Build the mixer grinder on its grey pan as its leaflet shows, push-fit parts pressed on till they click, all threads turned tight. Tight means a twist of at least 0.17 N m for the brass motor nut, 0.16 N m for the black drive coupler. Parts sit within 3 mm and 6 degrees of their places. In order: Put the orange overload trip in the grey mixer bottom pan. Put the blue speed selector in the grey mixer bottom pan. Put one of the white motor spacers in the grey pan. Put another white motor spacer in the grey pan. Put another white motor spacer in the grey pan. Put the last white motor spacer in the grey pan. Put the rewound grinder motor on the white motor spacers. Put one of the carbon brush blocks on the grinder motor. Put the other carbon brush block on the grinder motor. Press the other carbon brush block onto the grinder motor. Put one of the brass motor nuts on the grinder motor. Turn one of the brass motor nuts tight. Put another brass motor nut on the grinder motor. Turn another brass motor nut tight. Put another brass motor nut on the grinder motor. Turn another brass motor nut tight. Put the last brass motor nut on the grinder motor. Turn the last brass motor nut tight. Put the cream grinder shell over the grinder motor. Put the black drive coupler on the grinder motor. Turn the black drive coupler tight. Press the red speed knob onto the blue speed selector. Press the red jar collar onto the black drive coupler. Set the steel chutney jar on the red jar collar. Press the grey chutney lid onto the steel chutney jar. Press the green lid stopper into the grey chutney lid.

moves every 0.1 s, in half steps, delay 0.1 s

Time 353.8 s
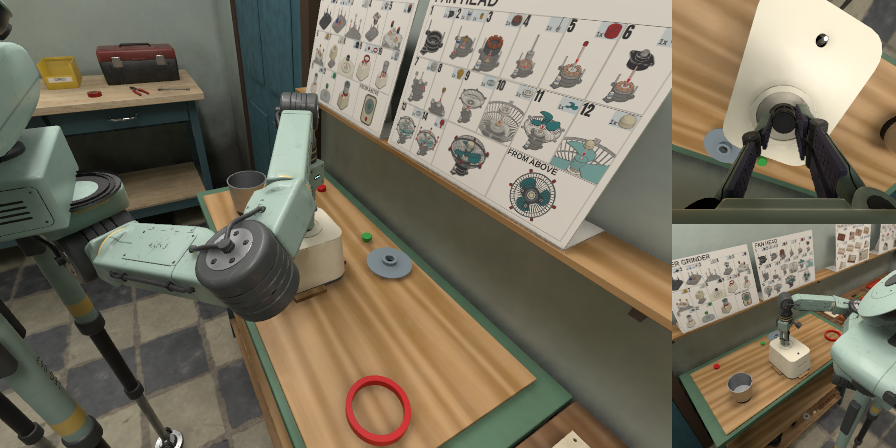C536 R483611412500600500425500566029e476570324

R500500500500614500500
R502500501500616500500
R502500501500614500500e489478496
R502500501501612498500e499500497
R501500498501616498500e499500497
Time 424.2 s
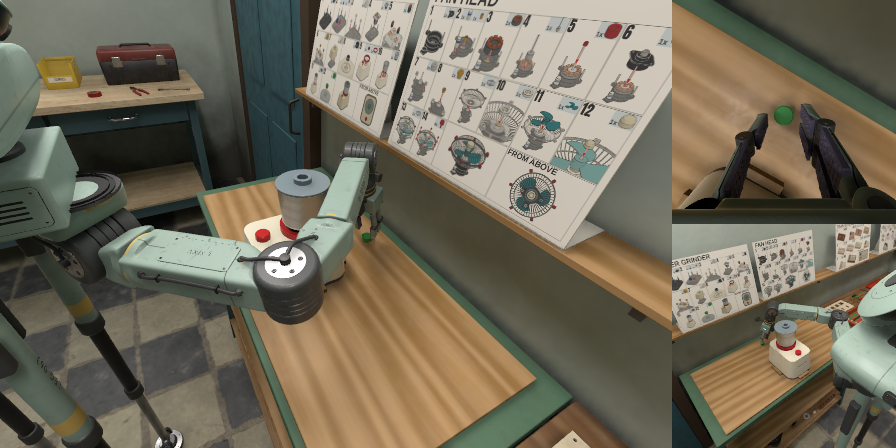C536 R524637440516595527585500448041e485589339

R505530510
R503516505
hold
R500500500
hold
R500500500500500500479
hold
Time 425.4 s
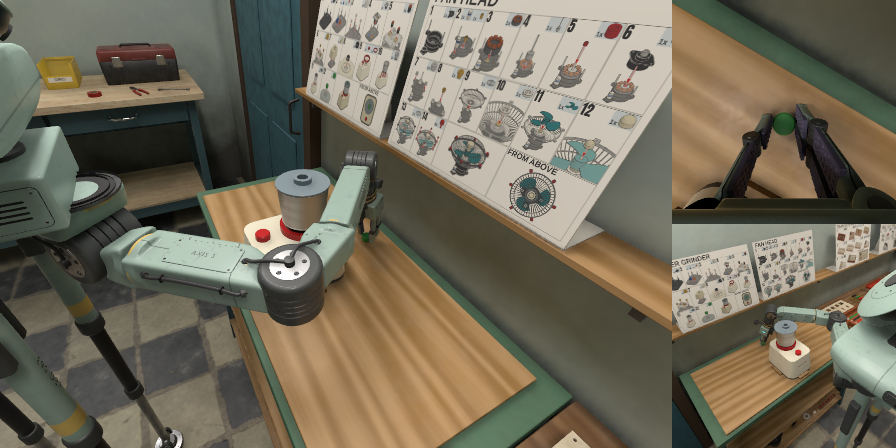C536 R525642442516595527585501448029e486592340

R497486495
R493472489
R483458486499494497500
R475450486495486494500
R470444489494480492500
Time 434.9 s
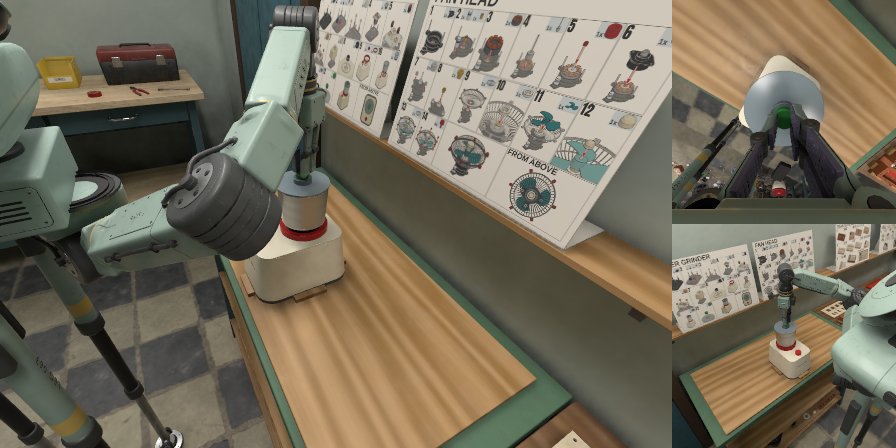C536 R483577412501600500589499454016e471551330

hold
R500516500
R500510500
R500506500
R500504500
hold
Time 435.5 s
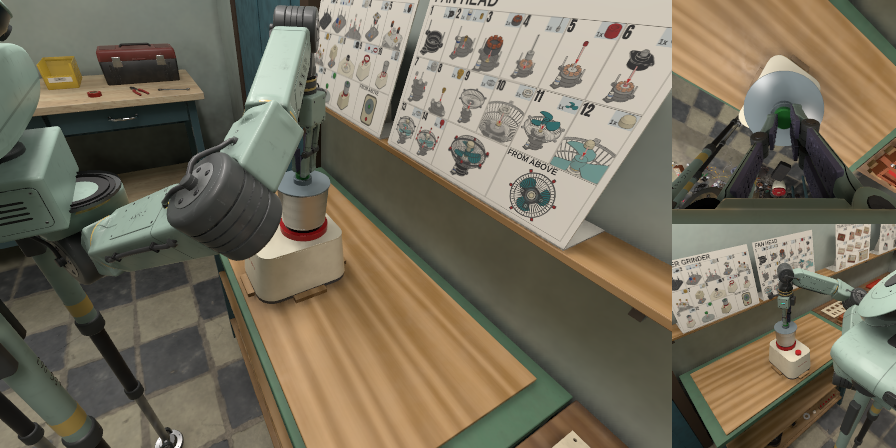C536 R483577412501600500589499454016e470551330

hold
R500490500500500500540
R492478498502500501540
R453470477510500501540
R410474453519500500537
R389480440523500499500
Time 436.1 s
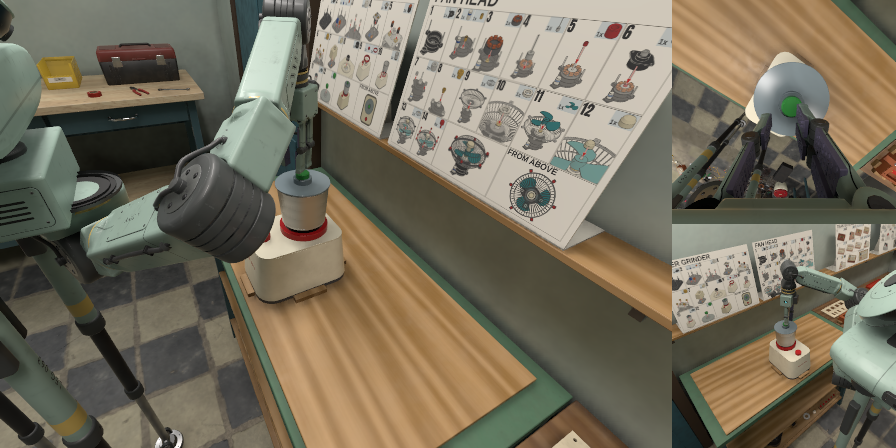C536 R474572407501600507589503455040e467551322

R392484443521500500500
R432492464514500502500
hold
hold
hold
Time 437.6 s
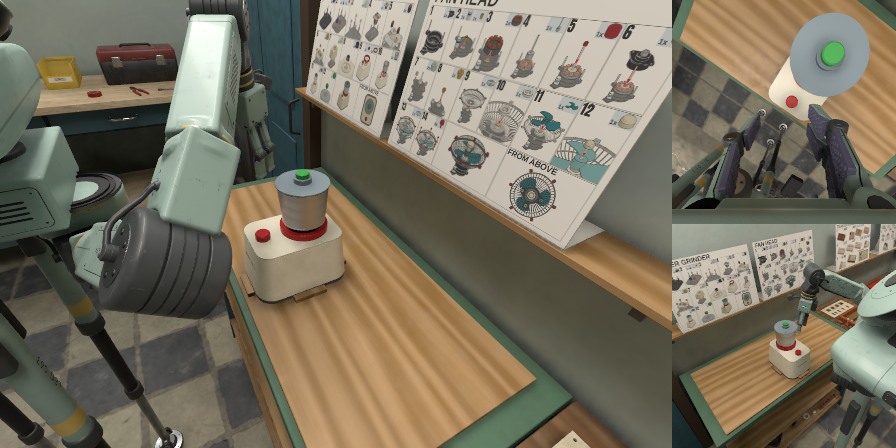C536 R459570399500598518589508455060e461556310

done
